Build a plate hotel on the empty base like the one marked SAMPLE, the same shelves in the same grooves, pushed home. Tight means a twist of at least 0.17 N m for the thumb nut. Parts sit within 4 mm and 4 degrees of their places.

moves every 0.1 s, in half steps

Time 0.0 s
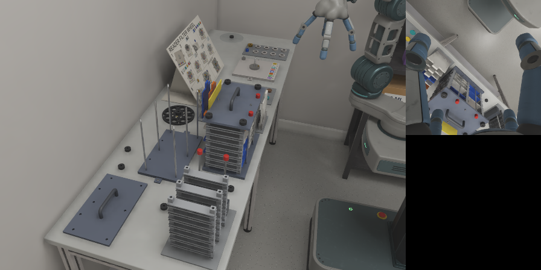C538 R605630548500600500472500404160t500407658i593500658m500593658r407500658e664603567

Rt500501500i499500500m500499500r501500500
Rt500512500i488500500m500488500r512500500
hold
Rt500511499i489500499m500489499r511500499
Rt500510499i490500499m500490499r510500499
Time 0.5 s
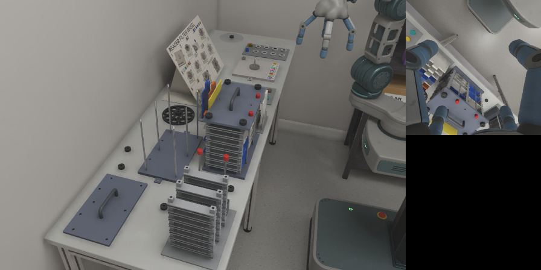C538 R605630548500600500472500404141t500420657i580500658m500580658r420500658e664603567

Rt500511500i489500500m500489500r511500500
Rt500513500i488500500m500488500r512500500
Rt500513500i488500500m500488500r512500500
Rt500512500i488500500m500488500r512500500
Rt500512500i488500500m500488500r512500500
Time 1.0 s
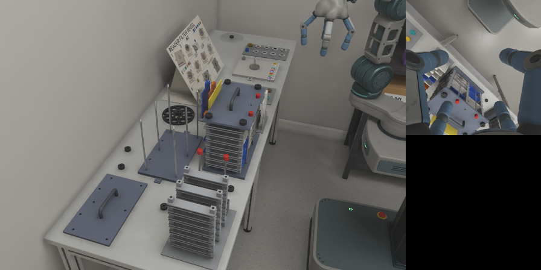C538 R605630548500600500472500404105t500439657i563500658m500563658r437500658e664603567

Rt500512500i488500500m500488500r512500500
Rt500512500i488500500m500488500r512500500
Rt500512500i488500500m500488500r512500500
Rt500512500i488500500m500488500r512500500
Rt500511500i488500500m500488500r512500500
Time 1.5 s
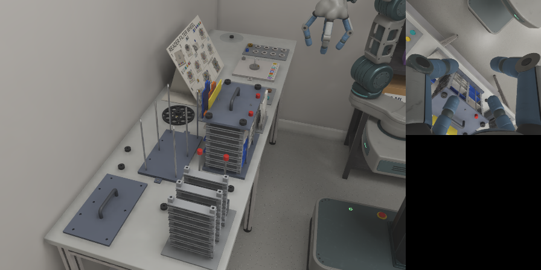C538 R605630548500600500472500404069t500458657i546500658m500546658r454500658e664603567

Rt500505500i489500500m500489500r511500500
Rt500504500i494500500m500494500r506500500
Rt500501500i499500500m500499500r501500500
Rt500505499i494500498m500494498r506500498
R483512501501506502500t500501500i498500500m500498500r502500500
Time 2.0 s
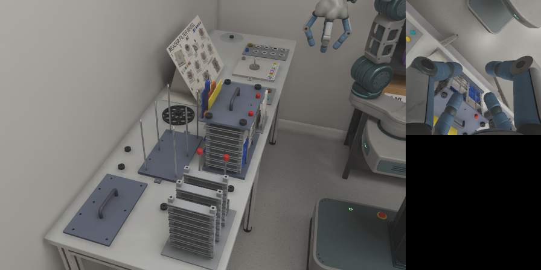C538 R605631548500600500472500404053t500465657i537500657m500537657r463500657e664603567

R457532501500518504500t500504499i492500498m500492498r508500498
R449534507493540510500t500498501i501500501m500501501r499500501
R458518518483562516500
R474502531478580525500i503500501m500503501r497500501
R486496537476588530500t500499500
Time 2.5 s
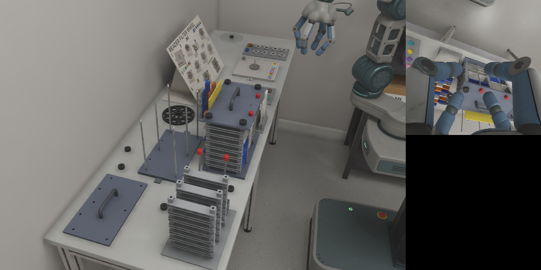C538 R594636552484598492429483431054t500464658i536500658m500536658r464500658e666603568

R487502534479582531500
R479514531487568530500
R471526528491562530500e559526481
R460540524492566536500e554540450
R453552512492574536500e535542441
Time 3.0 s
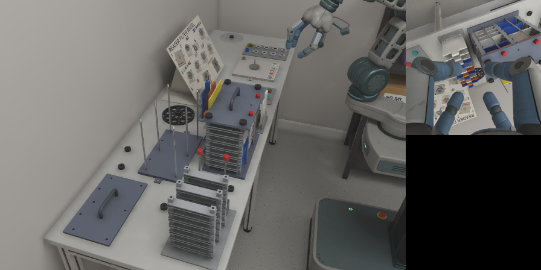C538 R586642560452588502412453489054t500463658i536500658m500536658r464500658e682608567

R449556494489584525500
R450554472487592510500
R455546443489592494500
R462540429490586487500
R465536441493570490500
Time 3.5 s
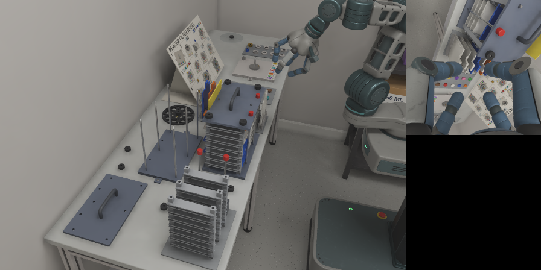C538 R574655550463589528433454558054t500463658i536500658m500536658r463500658e665605546

R469530464497548497500
R482516484498524501500
hold
hold
hold
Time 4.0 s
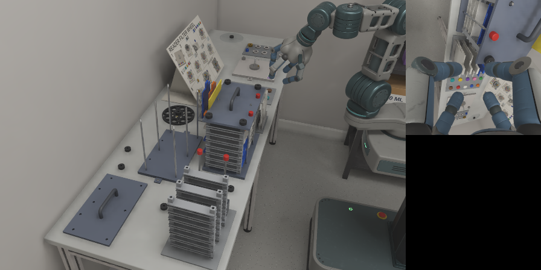C538 R571657547469589533444455569054t500463658i536500658m500536658r463500658e655603538

B499500501
B495500508
B488500521
R503498497 B480499536
R502498495 B473499548
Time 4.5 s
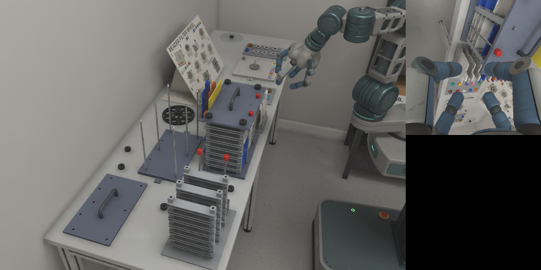C538 R575658538467589530439455565054t500463658i536500658m500536658r463500658e659603533

B467498556
B463498564
B460497569
R502500499 B458497571
B458497570
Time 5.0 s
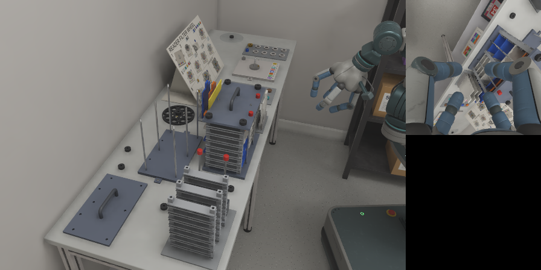C538 R602658497459589520423455546054t500463658i536500658m500536658r463500658e681603518

B459497567
B463498562
B468498553
R496500502 B474499543
B481499531
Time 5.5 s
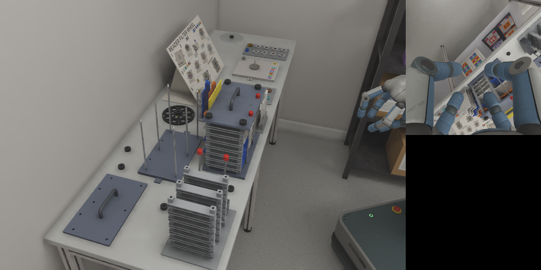C538 R629657474456589511416454529054t500463658i536500658m500536658r463500658e703603510

R497500503 B489499518
B497500508
B505500510
B513500522
B521500538
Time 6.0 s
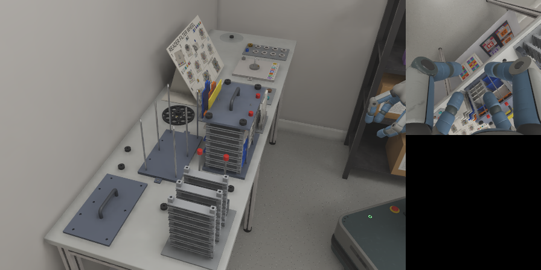C538 R631657466455589508414455523054t500463658i536500658m500536658r463500658e705603508

B528501550
R499502498 B534502561
B538502567
R501500497 B541503571
B543503574
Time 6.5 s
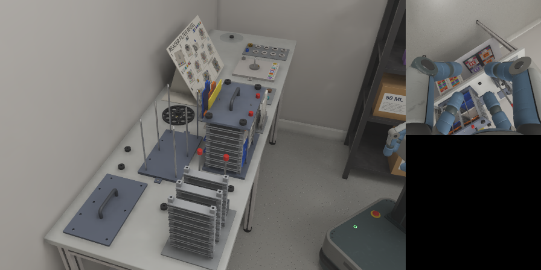C538 R632657430455589497411455502054t500463658i536500658m500536658r463500658e694603490

R501500497 B543503574
B541503570
B538503565
B533502556
B527502545
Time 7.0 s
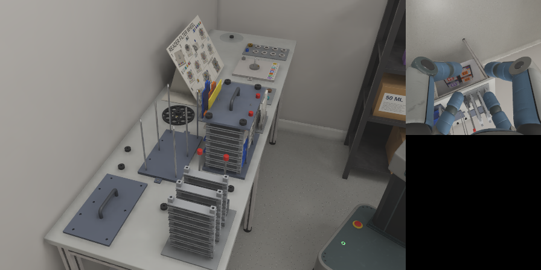C538 R641658395457589486413455480054t500463658i536500658m500536658r463500658e686603467

R499498503 B521501534
B513501521
R497500503 B506501507
B505501494
B511500481
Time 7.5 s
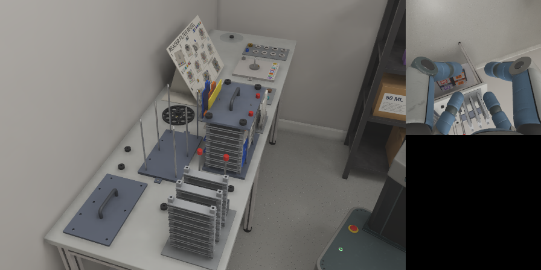C538 R642657388457589484414455476054t500463658i536500658m500536658r463500658e685603460

B519500468
R495502498 B526500457
R496500502500502500500 B533499446
R496500502 B538498436
B542498430
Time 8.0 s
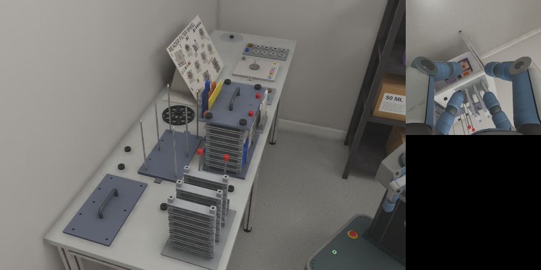C538 R609658390455589493411454493054t500463658i536500658m500536658r463500658e667603454

B546497427
B548497424
B547497424
B546497426
B544497430
